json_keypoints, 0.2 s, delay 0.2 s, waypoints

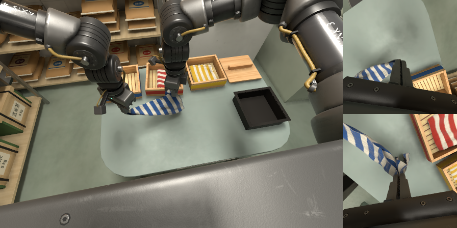R 495 -95 172, -1 -1 -100, 91 -41 0, 3. L 447 105 178, 0 0 -100, 64 77 0, 2. Camera 116 -12 687, 48 -9 -87, -18 -98 0
{"right": {"points": [495.9, -94.4, 291.8, 484.5, -90.5, 171.9, 505.7, -99.9, 171.8]}, "left": {"points": [446.9, 104.5, 297.8, 453.7, 112.8, 177.8, 439.9, 96.2, 177.8]}}

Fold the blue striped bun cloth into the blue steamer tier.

{"right": {"points": [499.2, -98.0, 327.1, 488.5, -92.7, 207.1, 509.7, -105.5, 207.2]}, "left": {"points": [469.3, 105.9, 329.9, 475.6, 113.6, 209.9, 462.8, 98.3, 209.9]}}
